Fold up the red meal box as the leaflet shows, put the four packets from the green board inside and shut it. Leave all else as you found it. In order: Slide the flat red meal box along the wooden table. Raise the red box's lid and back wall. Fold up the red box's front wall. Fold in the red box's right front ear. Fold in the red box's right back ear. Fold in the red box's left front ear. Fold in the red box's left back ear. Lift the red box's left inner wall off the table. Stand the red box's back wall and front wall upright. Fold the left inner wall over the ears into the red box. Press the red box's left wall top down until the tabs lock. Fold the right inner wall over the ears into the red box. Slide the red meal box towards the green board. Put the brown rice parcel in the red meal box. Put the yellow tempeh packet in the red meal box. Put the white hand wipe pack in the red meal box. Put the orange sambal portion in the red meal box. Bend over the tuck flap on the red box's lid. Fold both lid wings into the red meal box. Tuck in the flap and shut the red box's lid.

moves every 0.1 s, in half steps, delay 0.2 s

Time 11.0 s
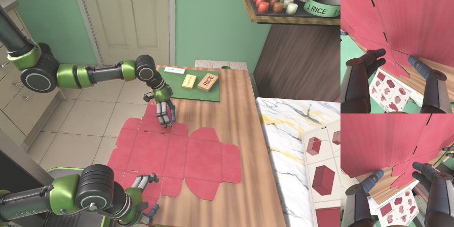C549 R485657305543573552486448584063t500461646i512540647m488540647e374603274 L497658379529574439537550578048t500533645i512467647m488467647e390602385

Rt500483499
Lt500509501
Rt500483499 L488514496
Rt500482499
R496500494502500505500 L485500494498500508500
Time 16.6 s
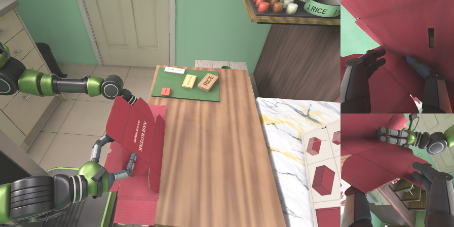C549 R463626328542520589426451546064t500460646i512540647m488540647e344599267 L476658356537551422556555562046t500530645i512467647m488467647e363602383

R509500500501498503500t500500499 Lt500530500
R535492493502496510500t500499500 Lt500531500
R568480481502492519500 Lt500531500
R610474464502492530500 Lt500532500
R640476450502492539500
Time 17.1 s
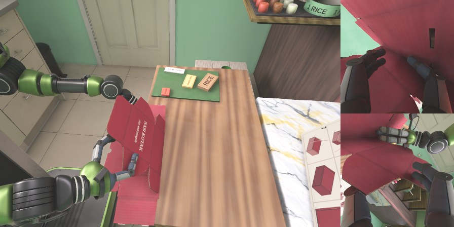C549 R466625327540521589427449545065t500459645i512540647m488541647e345599268 L476657356537550422556555562047t500531645i512467647m488467647e362602383

R656490436503496547500 Lt500532499
R653506426502500548500 Lt500533499
R608522412500506547500
R549532404497514546500 Lt500534499
R465538424492526541500 L498522499499500515500
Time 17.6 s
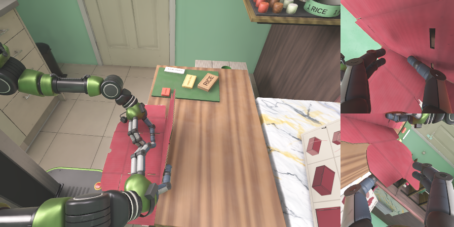C549 R493623316529528591443429540065t500458645i512540647m488541647e378603274 L476657356537550422556555562047t500531645i512467647m488467647e362602383

R396540453487538538500 L503522499501500525500t500535498
R350540481484546537500 L505520498501500537500
R335538497484548537500 L507520499503498547500
R342540523495548536500 L509520500503498551500t500536498
R354544549507548535500 L508520502504496554500t500535498
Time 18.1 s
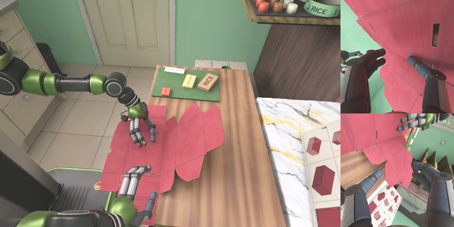C549 R484631303537541583472419552065t500458645i512540647m488541647e373603273 L477657355533554422551559562047t500531645i512467647m488467647e365602383

R363546569516550535500 L508522502504496554500
R367546576518550534500 L507522504504496554500
R369546581519550532500 L507522504504496554500
R372550583520546531500 L504520505505498552500
R390568592517536524500 L502520505505498547500
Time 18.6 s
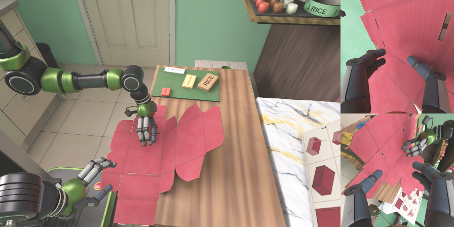C549 R450640314554551567516415551065t500458645i512540647m488541647e342598268 L480656355513564424526572565046t500530644i512467647m488467647e381603384

R416584598511524517500 L499518506504498540500
R457588588
R497578572 L490520506503498517500
R550552557
R584522547
